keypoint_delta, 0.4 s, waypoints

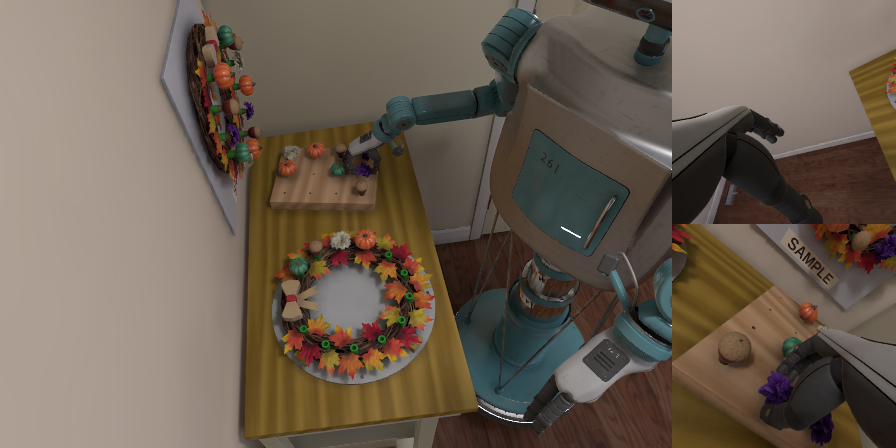R -22 990 955, 0 100 0, -99 0 17, 43, tips 15 18 124, 21 75 125, 4 75 125. L 245 689 213, 0 100 0, 83 0 56, 96, tips 15 12 123, 21 -106 124, 4 -106 125. Base. Camera 1046, -8 79 61, 99 10 0

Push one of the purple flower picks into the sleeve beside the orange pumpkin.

R500485500482500503519500497t501511499i500492499m500496500 L500500500 B500500500
